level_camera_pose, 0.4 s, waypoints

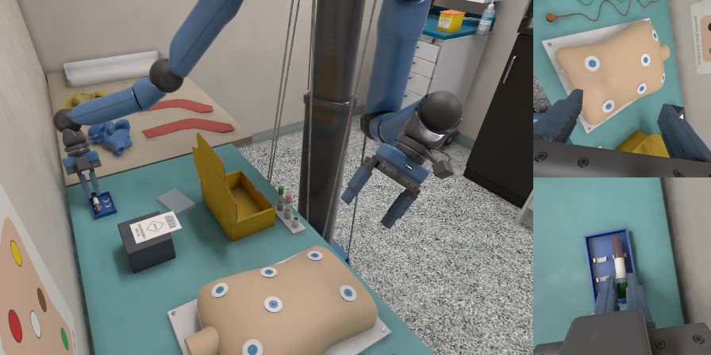R -526 668 845, 24 88 -40, -86 0 -52, 15. L 201 451 523, -54 77 -34, -83 -55 6, 94. Base. Camera 706, 0 58 81, 100 0 0
R368667461524588460414500448015 L550613381446577466417445506094 B500500500

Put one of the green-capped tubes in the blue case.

R368668461524588460414500448030 L550613381447578466416445505094 B500501500
